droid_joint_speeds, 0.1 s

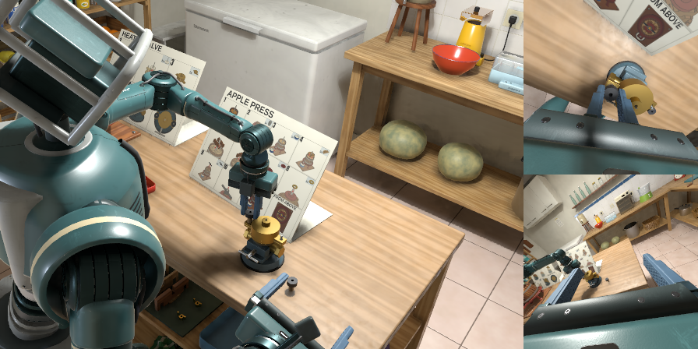R joints -10 29 62 138 -78 82 -7, 328 -343 357, 81 56 -18, 50 -82 -28, 110. L joints 80 42 -90 102 82 -85 -76, 456 170 124, 0 0 -100, 69 -72 0, 23. Torso joints 406. Base. Camera 3 -795 949, 37 75 -55, 92 -39 8

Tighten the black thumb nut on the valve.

[0.00, 0.00, 0.00, 0.00, 0.00, 0.00, 0.00, 0.00, 0.03, 0.00, -0.03, -0.02, 0.04, 0.02, -2.08, 1.00, -0.001, 0.000, 0.000, 0.00]
